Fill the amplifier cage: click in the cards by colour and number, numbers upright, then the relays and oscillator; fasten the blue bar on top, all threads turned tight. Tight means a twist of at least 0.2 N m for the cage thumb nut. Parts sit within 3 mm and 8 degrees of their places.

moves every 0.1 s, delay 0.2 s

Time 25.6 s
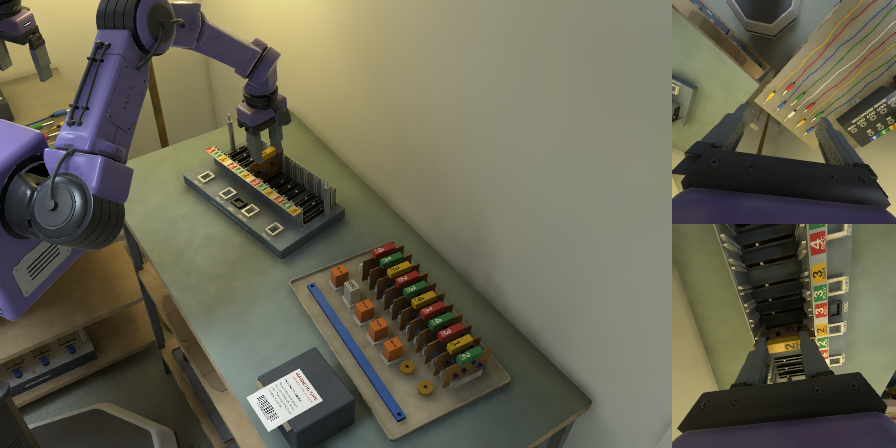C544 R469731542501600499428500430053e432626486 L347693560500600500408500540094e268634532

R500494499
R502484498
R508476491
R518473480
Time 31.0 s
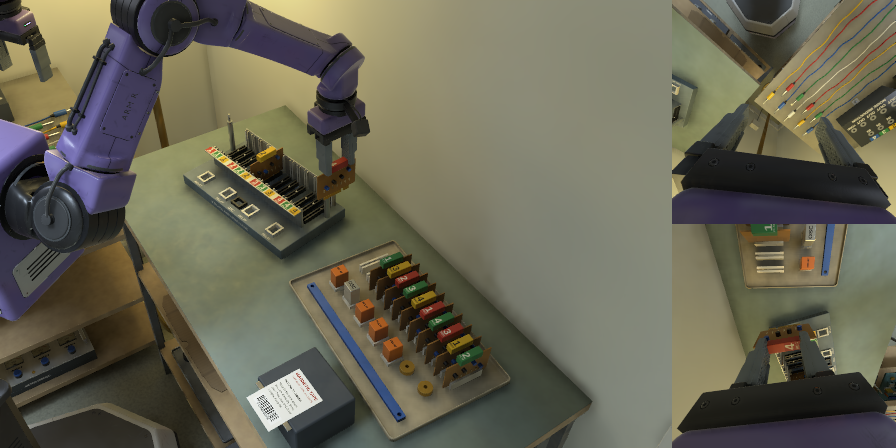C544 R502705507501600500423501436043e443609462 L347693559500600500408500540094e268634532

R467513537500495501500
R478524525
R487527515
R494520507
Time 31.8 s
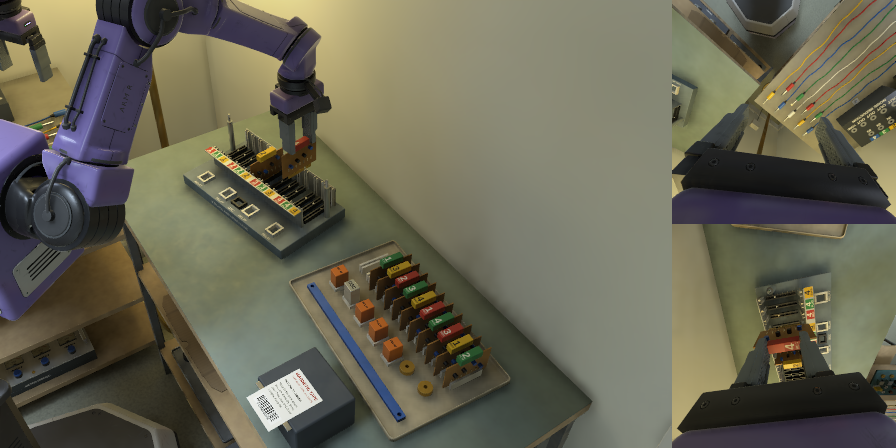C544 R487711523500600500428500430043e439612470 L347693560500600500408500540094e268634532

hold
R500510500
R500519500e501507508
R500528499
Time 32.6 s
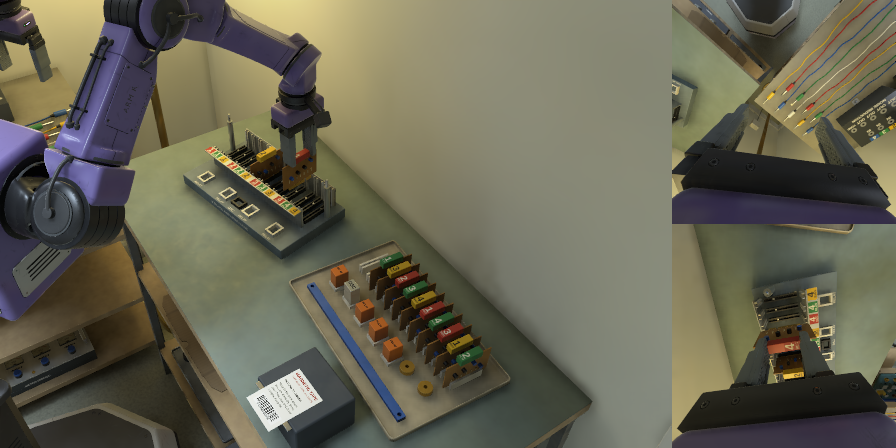C544 R487721523500600499428499430043e441616474 L347693560500600500408500540094e268634532

R500521499
R500520500
R500519499
R500518500
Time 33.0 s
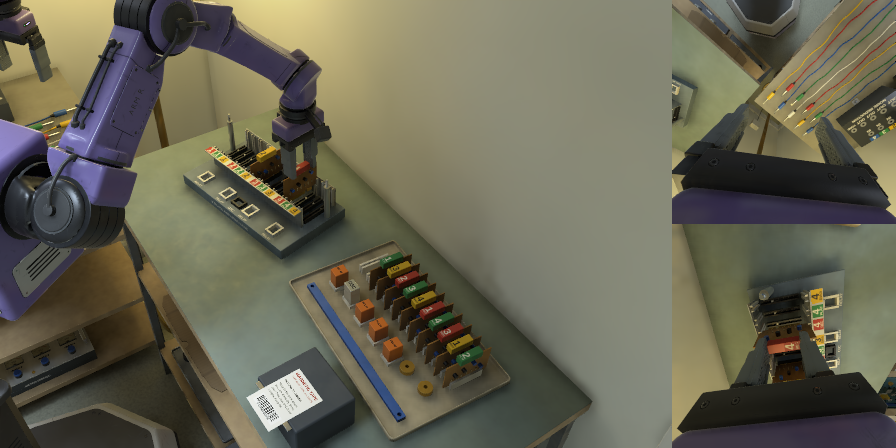C544 R487728523500600500428500430043e443620476 L347693559500600500408500540094e268634532

R500516499
R500514500
R500514500
hold
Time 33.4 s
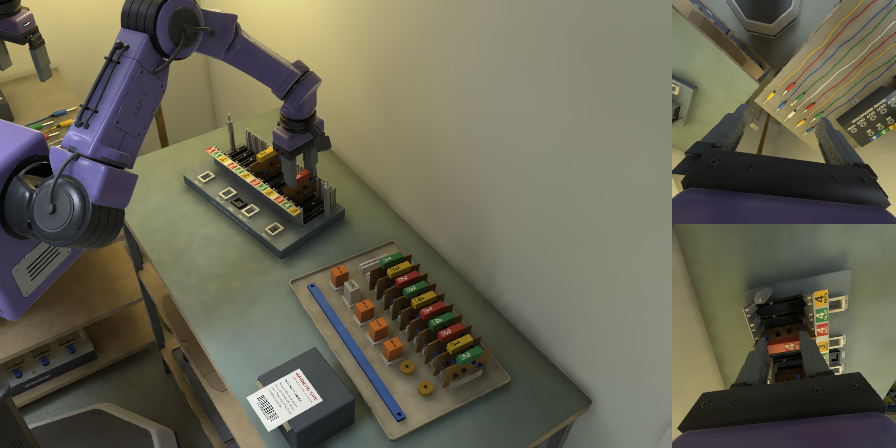C544 R487732523500600500428500430043e444622477 L347693559500600500408500540094e268634532

R500513500
R500506500
R500499500
R500498500
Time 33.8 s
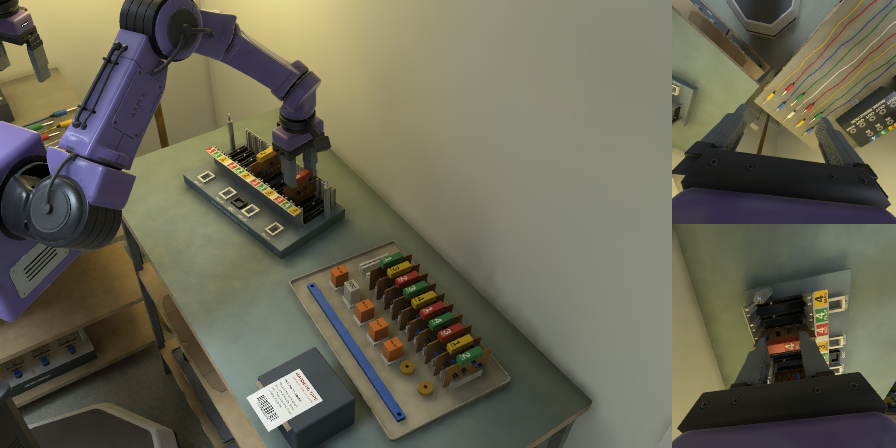C544 R487732523500600500428500430043e444622477 L347693559500600500408500540094e268634532

R500497500501500500500
hold
hold
hold
R500499500500500500500
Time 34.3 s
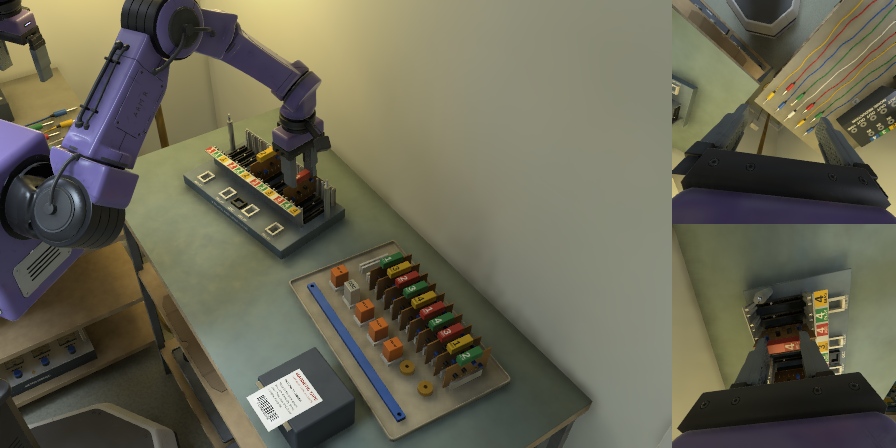C544 R487732523500600500428500430043e444621477 L348693560500600500408500540094e268634532

hold
hold
hold
R500500500
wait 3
R500500500500500500510
R500500500500500500509
hold
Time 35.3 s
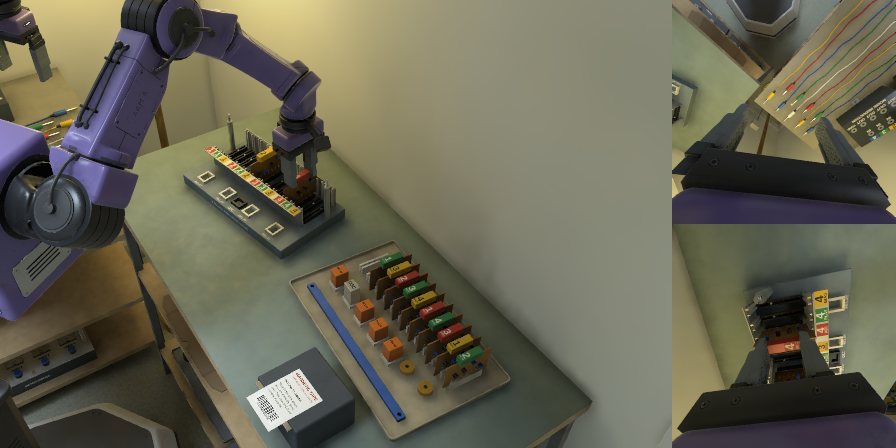C544 R487732523500600500428500430043e444621477 L347693559500600500408500540094e268634532

R500493499
R500481499
R506470493
R513464483500502500500
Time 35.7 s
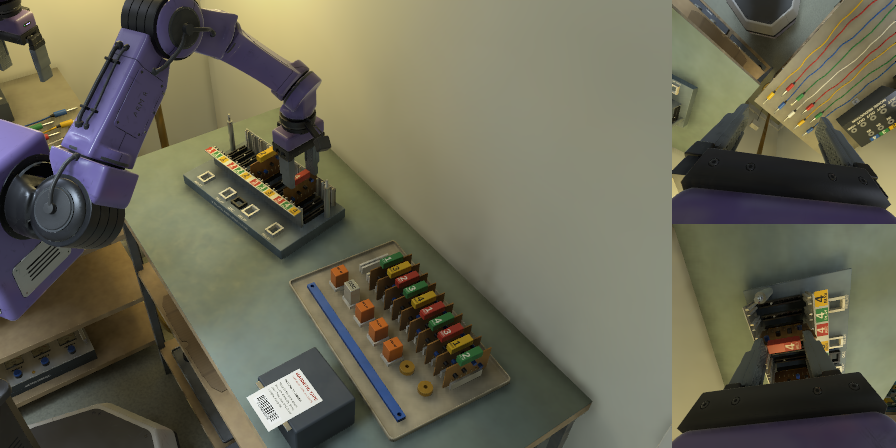C544 R487731523500600500428500430052e443620476 L347693560500600500408500540094e268634532

R525470470500504500500
R535481458500506500503
R542494450500508500500
R546504445500510500500e524499479
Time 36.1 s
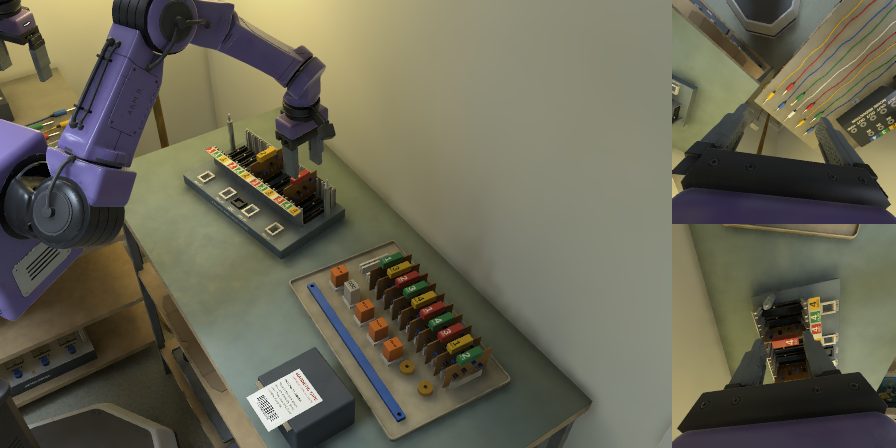C544 R492721518500600500427500432052e445615469 L347693560500600500408500540094e268634532

R547510444500511500500e526503481
R547512444500511500500e527507482
R547513444500511500500
R547513444500510500500
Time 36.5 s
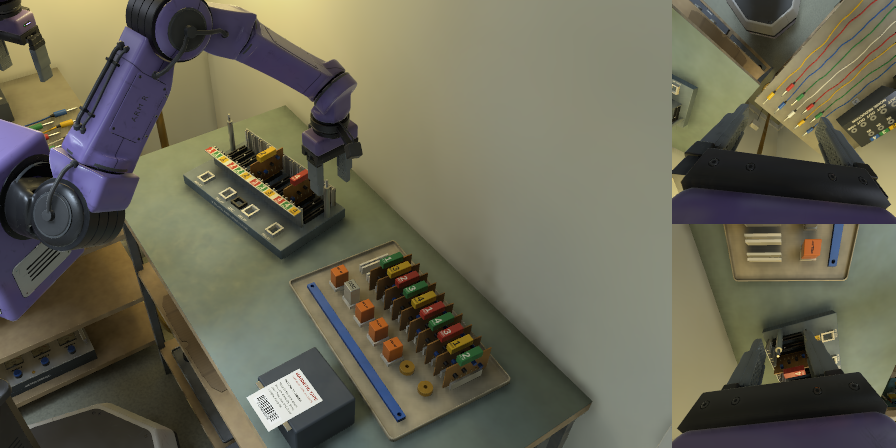C544 R506721501500600500420500440055e453615463 L347693559500600500408500540094e268634532

R546513444499509500500
R544514446499508500500
R538514454
R529515464500503499500
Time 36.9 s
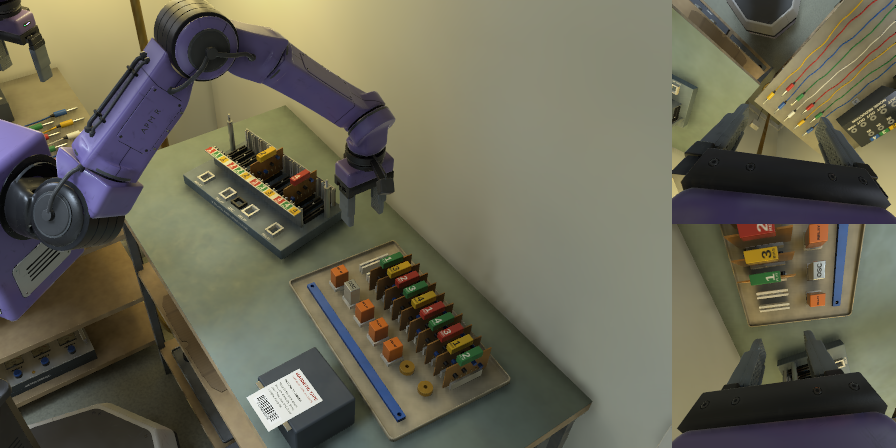C544 R521725483500600500414500449055e463619456 L347693559500600500408500540094e268634532

R519512476
hold
hold
hold
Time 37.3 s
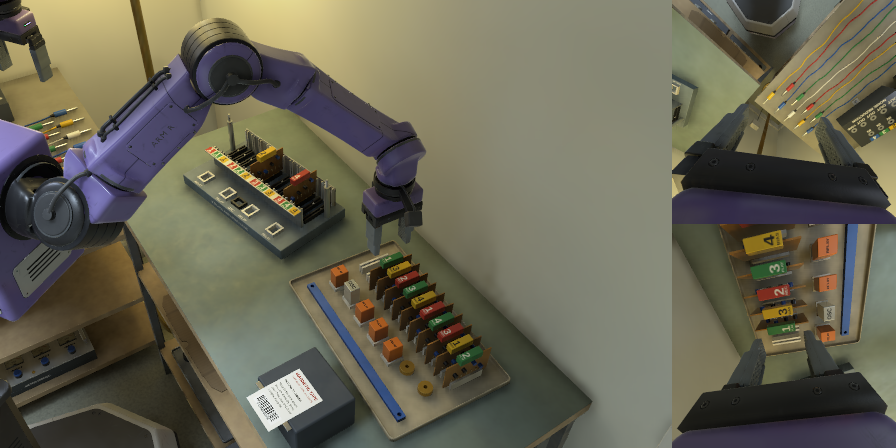C544 R530730472500600500412500452055e469622451 L348693559500600500408500540094e268634532

R500500500
hold
R500502500
R500510500
R500518500
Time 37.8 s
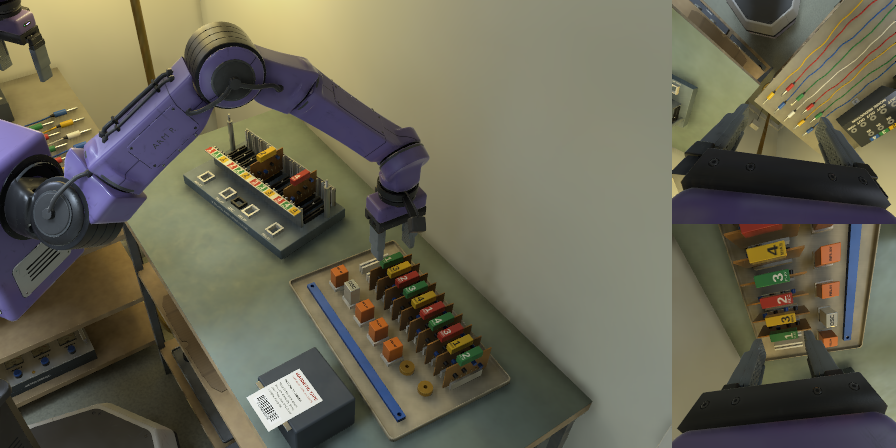C544 R531730472500600500412500452055e469623451 L347693559500600500408500540094e268634532

R500523500
R500522500
R500515500
hold
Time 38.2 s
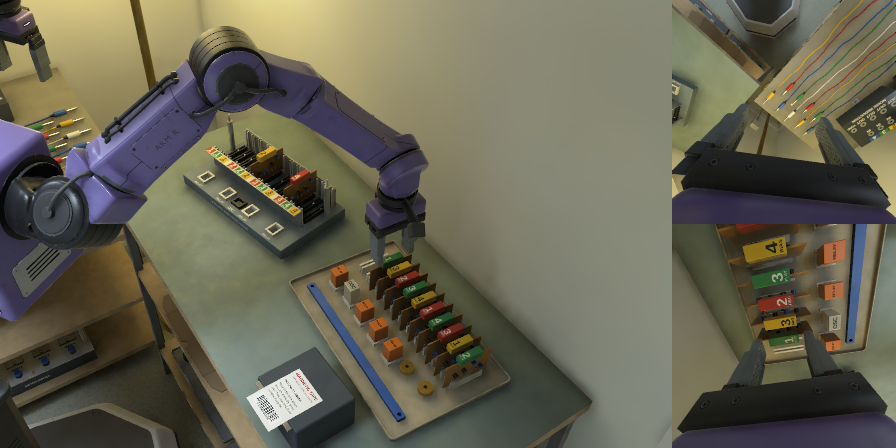C544 R531735472500600500412500452055e471626452 L347693559500600500408500540094e268634532

hold
R499500500500500500475
hold
hold
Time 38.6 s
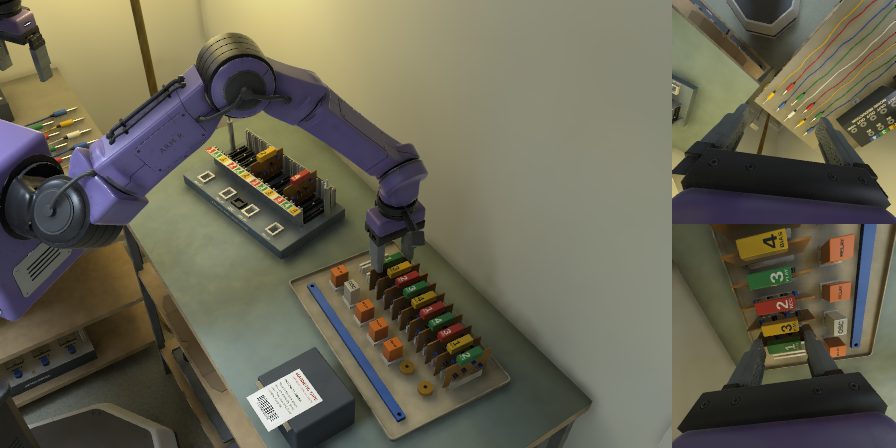C544 R531738472500600500412500452055e472627452 L347693559500600500408500540094e268634532

hold
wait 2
R500491500
R500480500
R499463501e486480499
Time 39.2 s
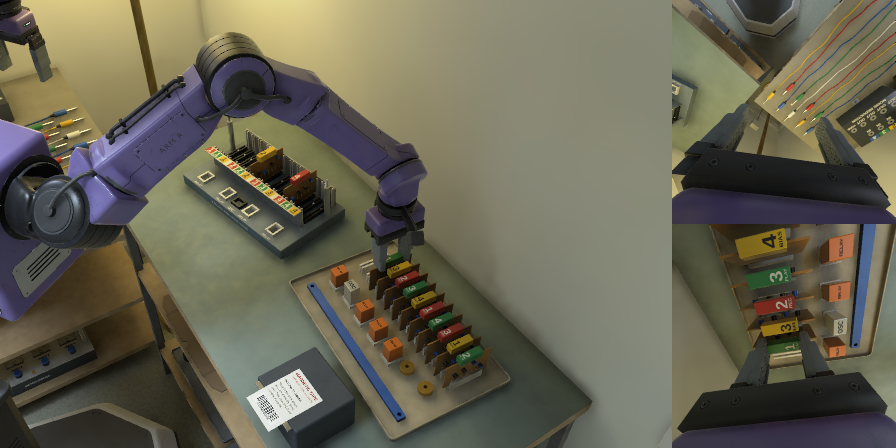C544 R531738472500600500412500452043e471627452 L347693559500600500408500540094e268634532

R497450503
R492440508
R487437514
R478440524499498500500
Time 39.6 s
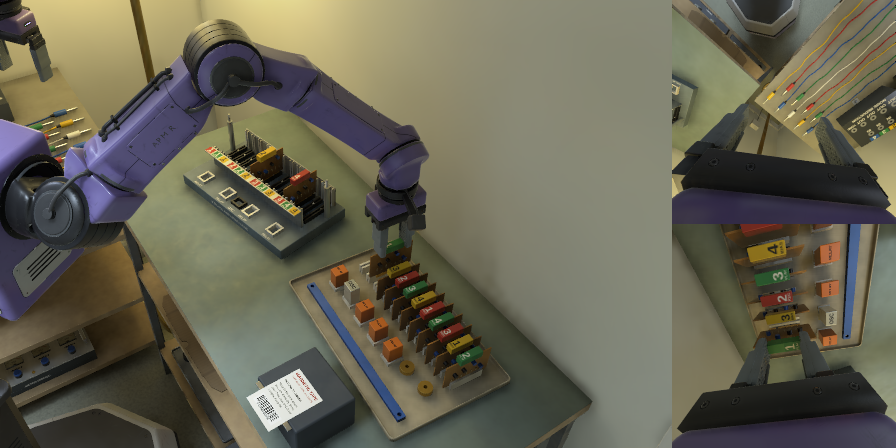C544 R530725473500600501412501452043e466619451 L347693559500600500408500540094e268634532

R470448533499497501500
R463460541500496501500
R457472547500495501500
R454483551500495500500e467489519
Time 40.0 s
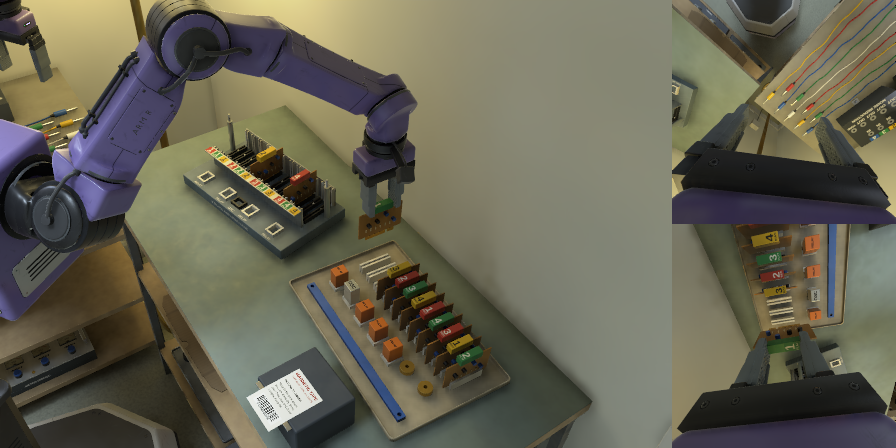C544 R522707481500600500413500450043e455610452 L347693559500600500408500540094e268634532

R452492553500494500500e469494522
R452499554500494500500e472498524
R451503554500494501500e475501523
R451505554500494501500
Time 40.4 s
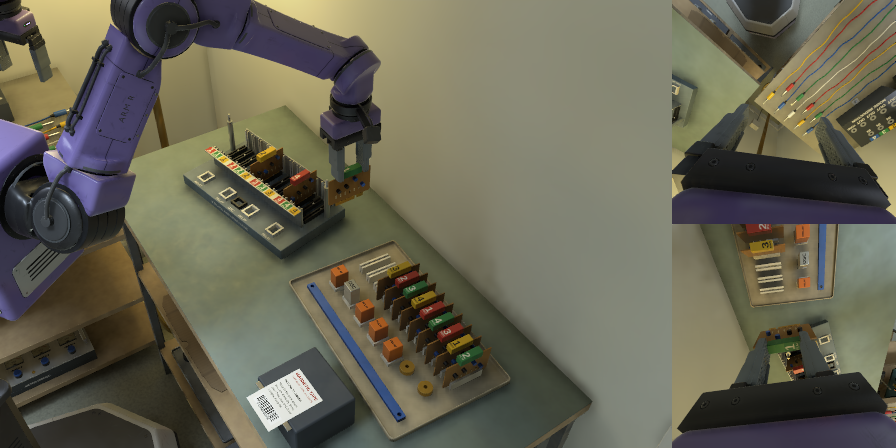C544 R508703498501600500417500445043e445608458 L347693559500600500408500540094e268634532

R451505554500494501500
R452506553500494500500
R452505553501494500500
R451505553501494500500
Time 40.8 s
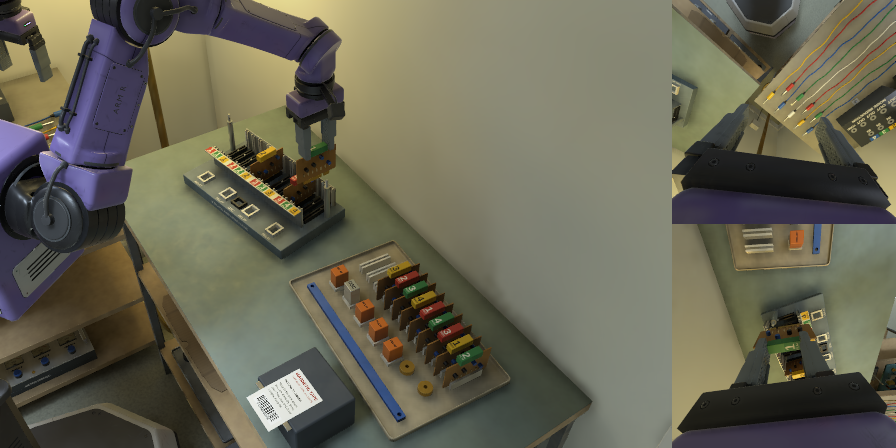C544 R492705515500600499420500440043e438609466 L347693559500600500408500540094e268634532

R451506554501494501500e479512524
R451505554500494501500
R451506554500494501500
R451505554500495500500
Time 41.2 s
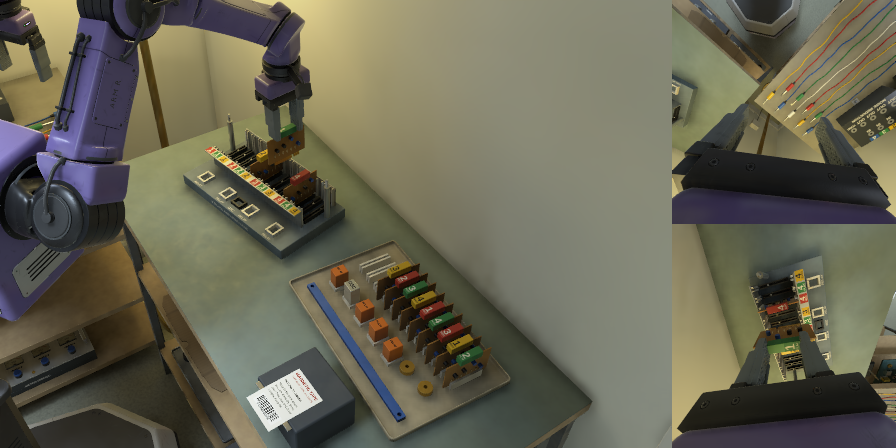C544 R477706532500600500424500435043e431612473 L347693559500600500408500540094e268634532

R452506553501496500500
R453506551501497500500
R456507548e493522521
R464508539e497521518
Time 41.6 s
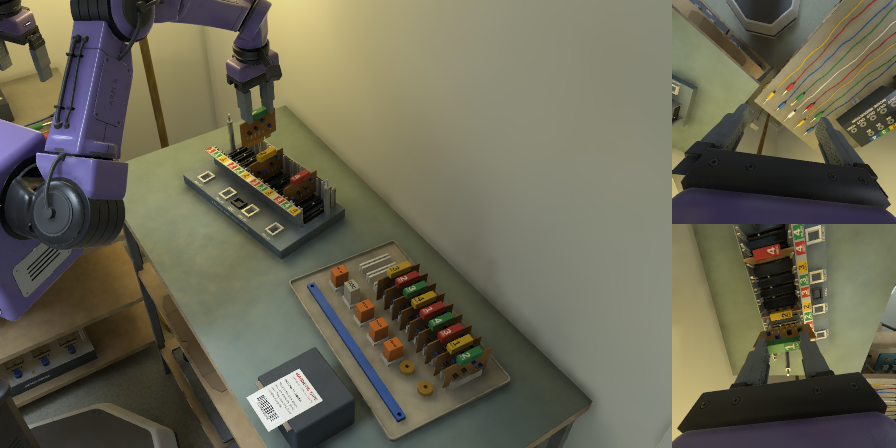C544 R461708548500600500428500431043e426618481 L347693560500600500408500540094e268634532

R474509529e502517514
R485508517
hold
hold
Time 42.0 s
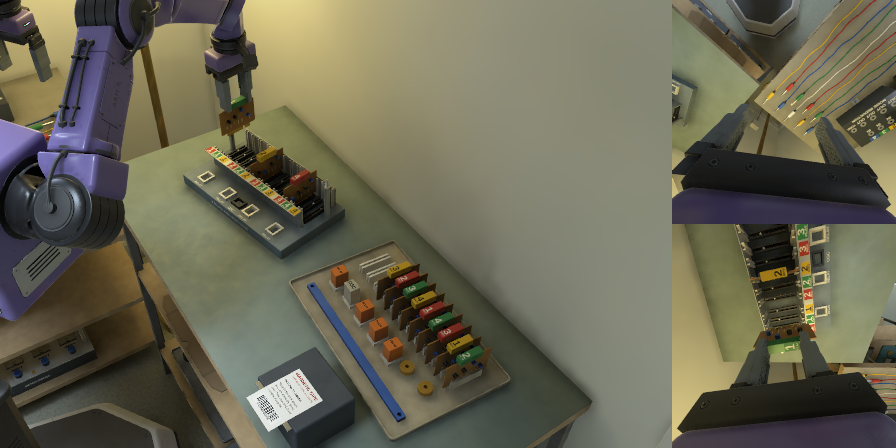C544 R452711559500600500428500430043e425624486 L347693560500600500408500540094e268634532

hold
hold
R500510500500499500500
R501520500499499500500
R501528499
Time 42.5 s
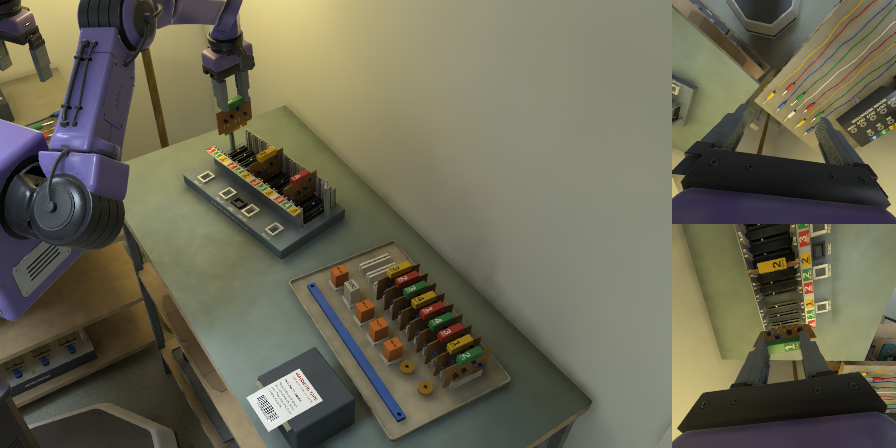C544 R451711560500600500428500430043e425625486 L347693559500600500408500540094e268634532

R501530499
R501528500
R500524500500500499500
R500522500
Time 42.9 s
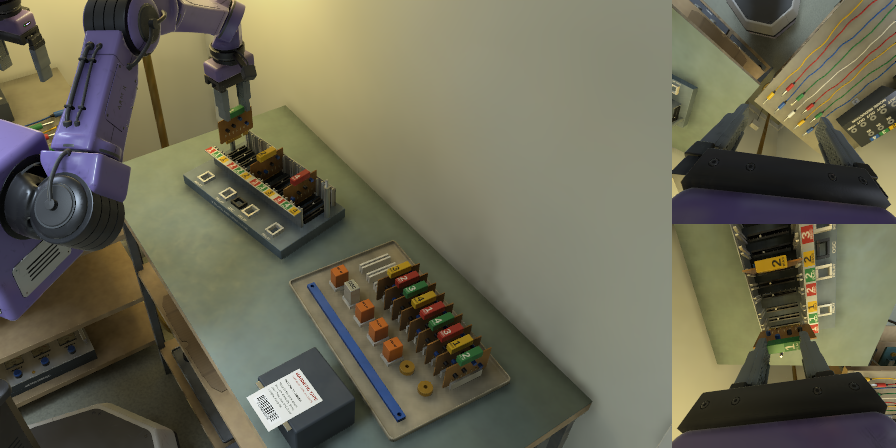C544 R451720560500600499429499430043e426629489 L347693560500600500408500540094e268634532

R500520500
R500520499
R500519500
R500518500
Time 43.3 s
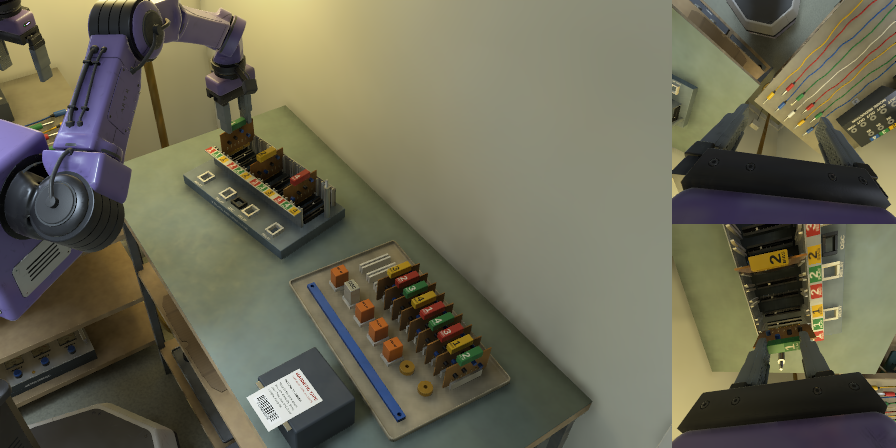C544 R451727560501600499429500430043e427632491 L347693559500600500408500540094e268634532

R500517500
R500514500
R500514500
R500514500
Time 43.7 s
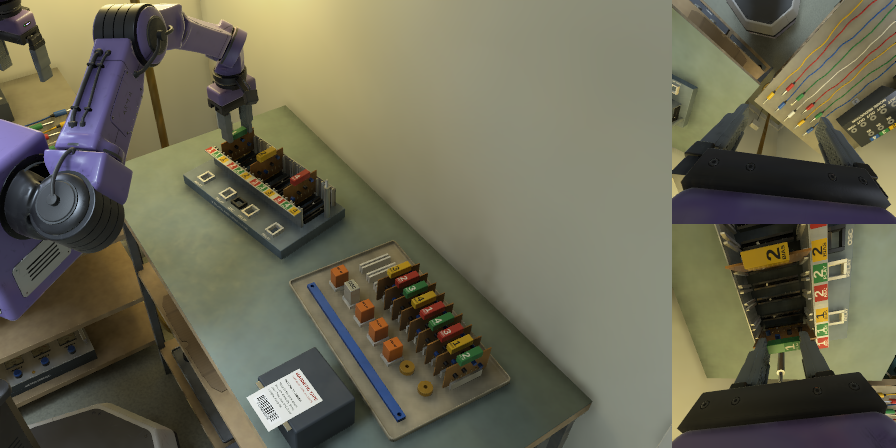C544 R451732560501600499429500430043e427635492 L347693559500600500408500540094e268634532

R500513500
R500506500
R500499500
R500498500
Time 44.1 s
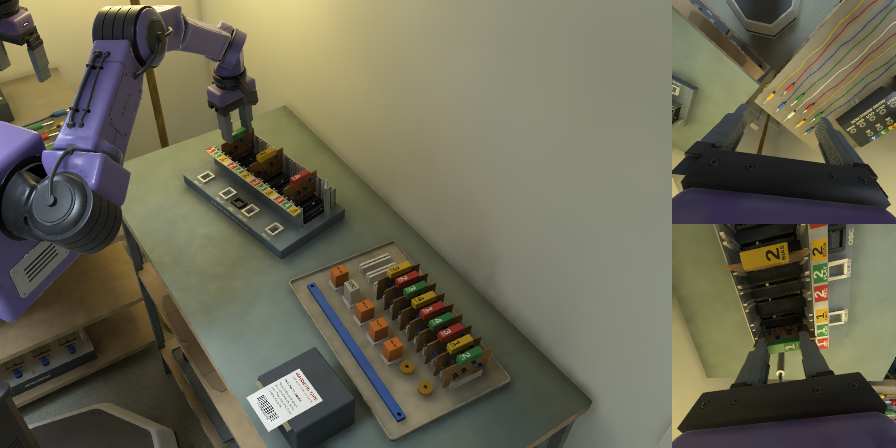C544 R451732560501600500429500430043e427635492 L347693559500600500408500540094e268634532

hold
hold
hold
hold
R500498500500500500510
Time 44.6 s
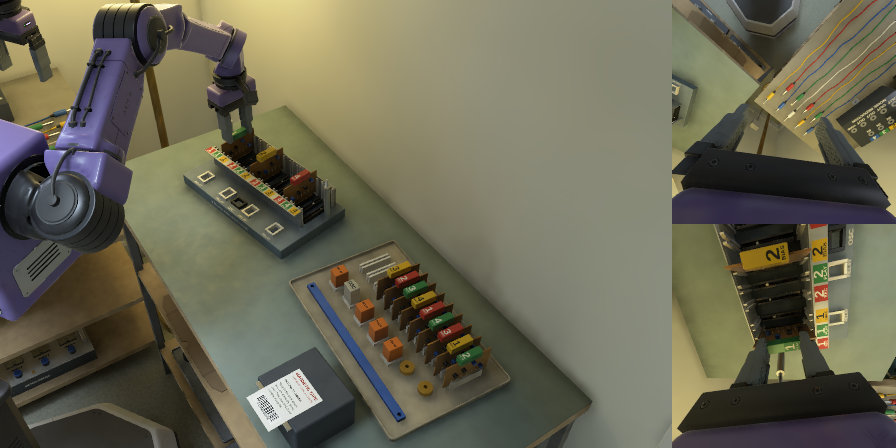C544 R451732560501600500429500430043e427634492 L347693560500600500408500540094e268634532

R500498500500500500509
R500498500
hold
R501495499
R502486498
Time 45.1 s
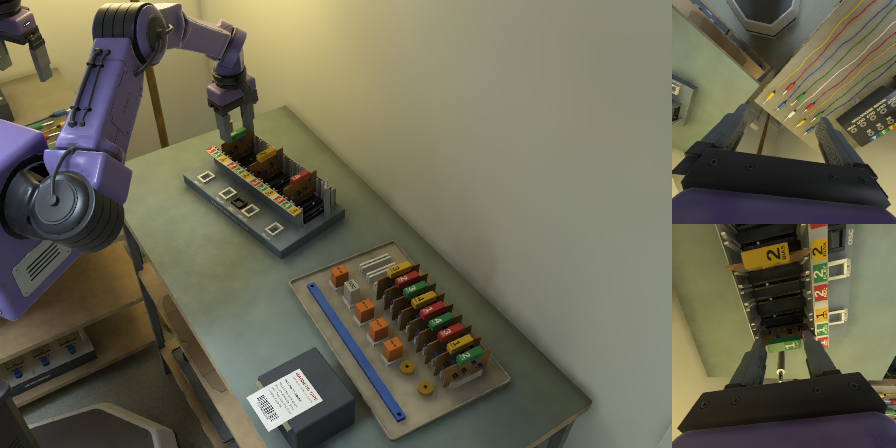C544 R451731560501600500429500430052e427634491 L347693559500600500408500540094e268634532

R508478491
R517474480
R529477466500501500500e508471480
R539483456500502500500e512471477
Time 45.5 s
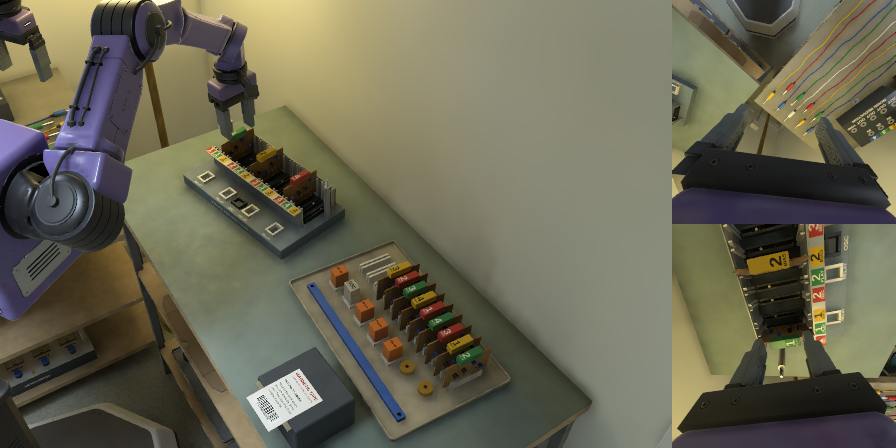C544 R453726558501600500429500430052e427630489 L347693560500600500408500540094e268634532

R545490449500503501500e516473476
R547495446499504501500e520477475
R548498444499505500500
R547500444499506500500
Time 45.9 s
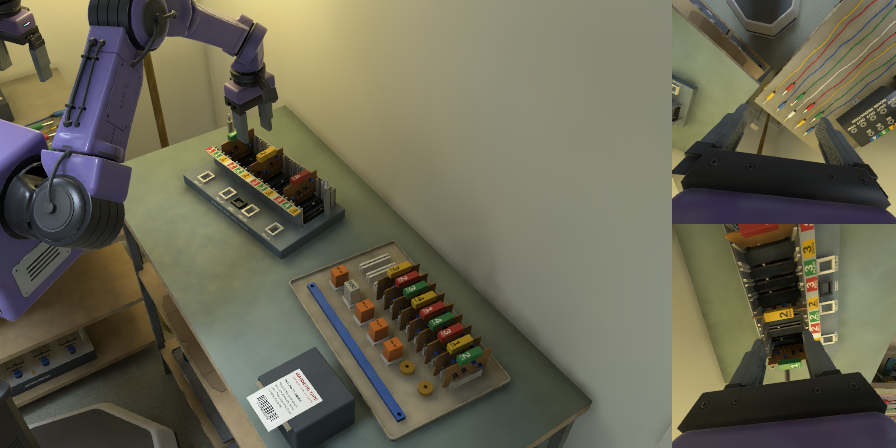C544 R466721543500600500427500432052e432621482 L347693559500600500408500540094e268634532

R547500445500506500500
R547500445500506500500
R548500444500506500503
R548500444500506500500
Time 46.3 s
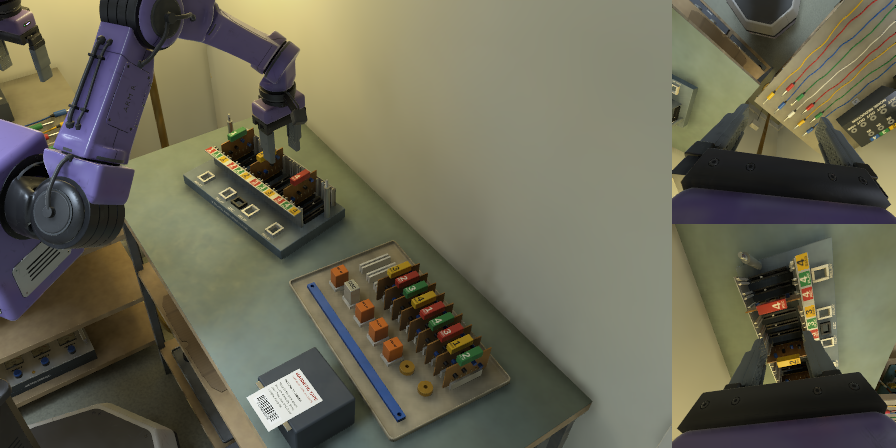C544 R482721526500600500423500436052e440616473 L347693560500600500408500540094e268634532

R548501444499506500500e524495476
R548501444499506500500e523497477
R548500445500506500500e523499477
R548500445500506500500
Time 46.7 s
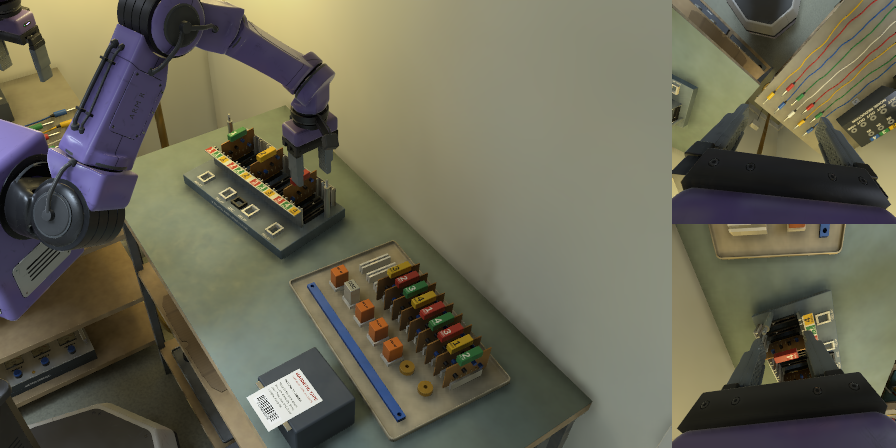C544 R497721508500600500419500442055e448613465 L347693559500600500408500540094e268634532

R548500445500506500500
R548501444500506500500
R548501444500505499500
R548504444499505499500
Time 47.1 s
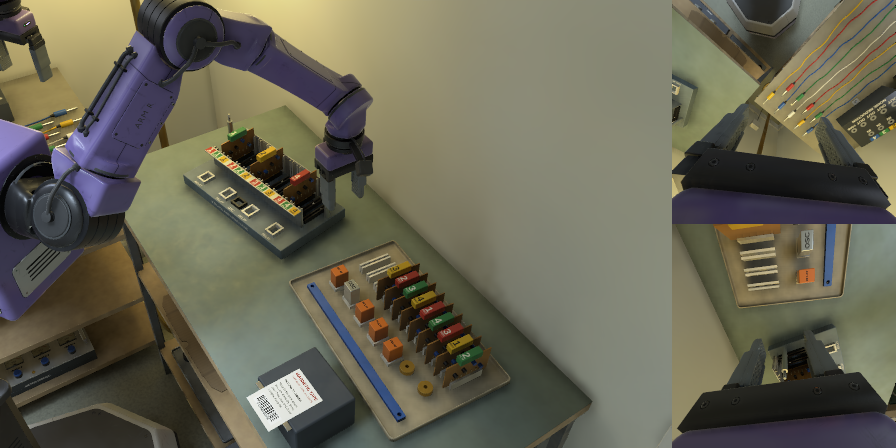C544 R513721491499600500415500447055e457614457 L347693559500600500408500540094e268634532

R546507447499504499500
R544513450499503500500
R536519458500502500500
R526524469
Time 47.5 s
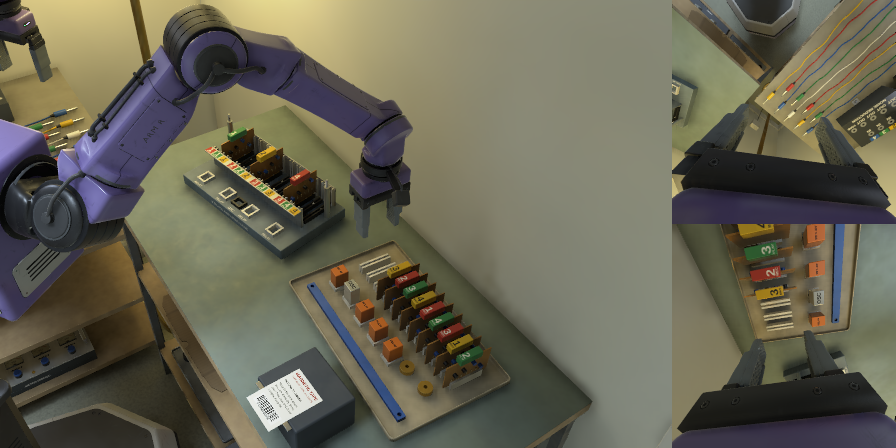C544 R527723474500600500413500451055e466618449 L347693559500600500408500540094e268634532

R515521482
R507514492
hold
hold
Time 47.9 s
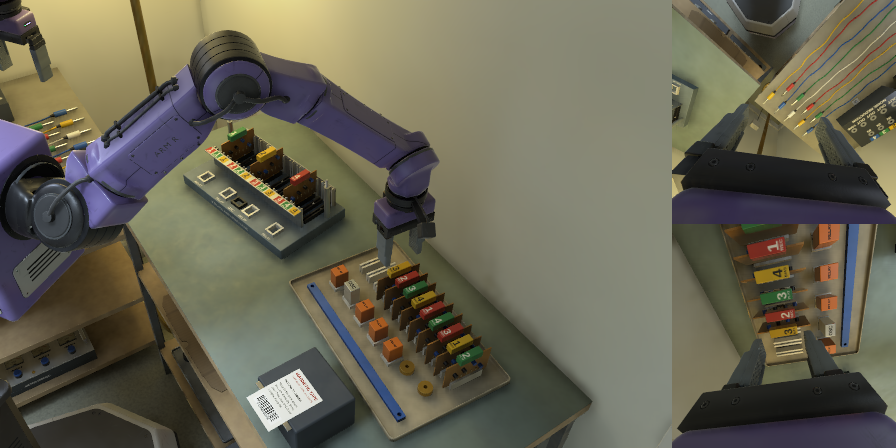C544 R534730466500600500412500452055e472623445 L348693559500600500408500540094e268634532

hold
hold
R499509499
R499517499500501500500
R499523499
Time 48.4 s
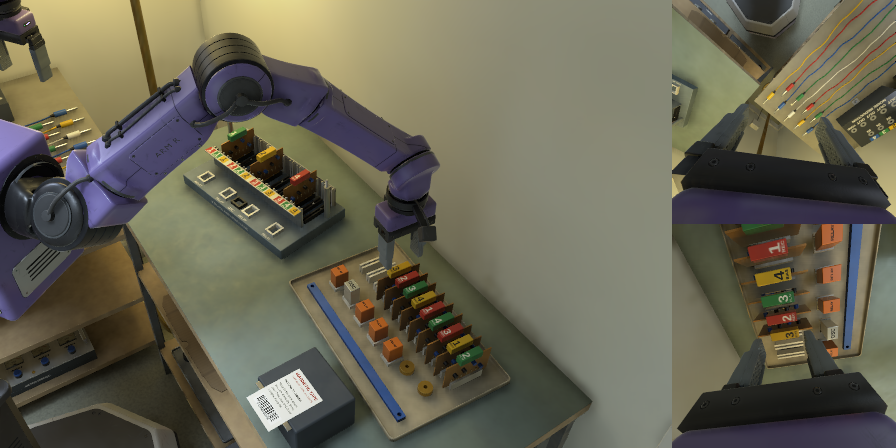C544 R535730466500600500412500452055e472624445 L347693559500600500408500540094e268634532

R500522500
R500516500
hold
hold
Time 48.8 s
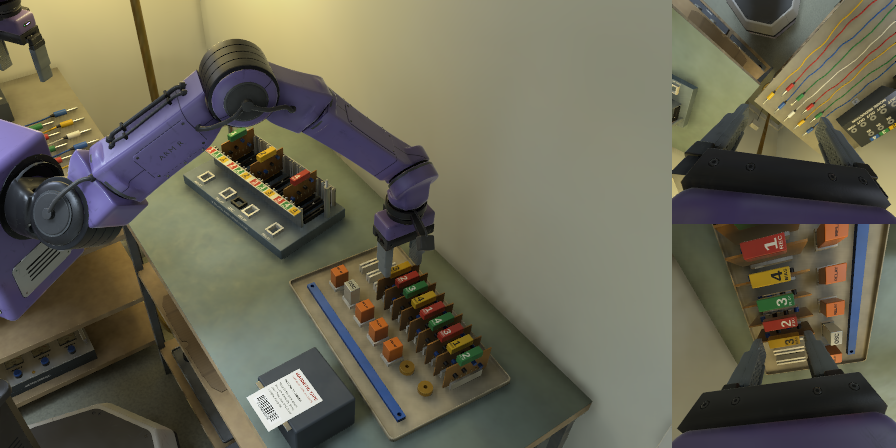C544 R534737466500600500412500453055e474627446 L347693559500600500408500540094e268634532

R499500500500500500475
hold
hold
hold
